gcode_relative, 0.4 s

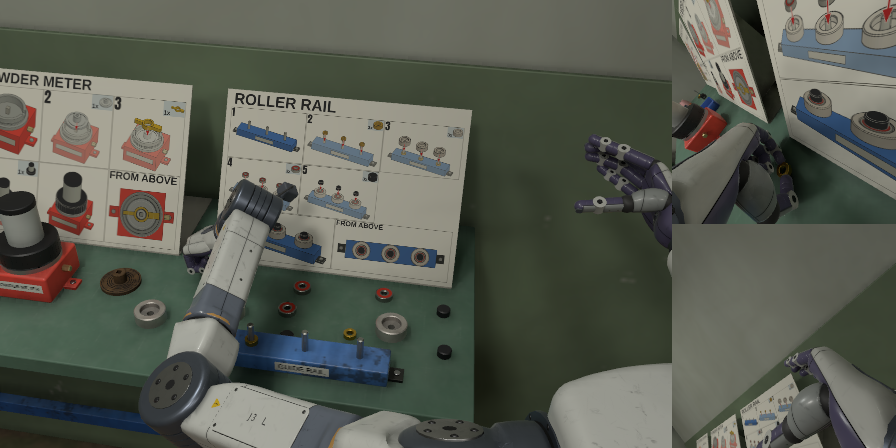R 499 -32 1179, 38 92 4, 87 -38 31, 96, tips 15 -12 123, 21 106 124, 4 106 125, -13 107 122, -28 104 102. L 656 494 880, 0 0 -100, -64 -77 0, 6, tips 18 -31 106, 18 -61 107, 7 -44 70, -10 -40 62, -21 -39 56. Base. Camera -279 346 1640, 82 -4 -57, -4 -100 2

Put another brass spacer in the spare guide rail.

T2 G91 G1 X-43.7 Y-29.7 Z44.1 A0.0 B0.0 C-3.3 S0.0
T2 M100 (index) 0.2 1.1 0.4
T2 M100 (middle) 0.0 0.0 -2.8
T2 M100 (ring) 0.1 0.0 -2.5
T2 M100 (little) -0.5 0.2 -1.5
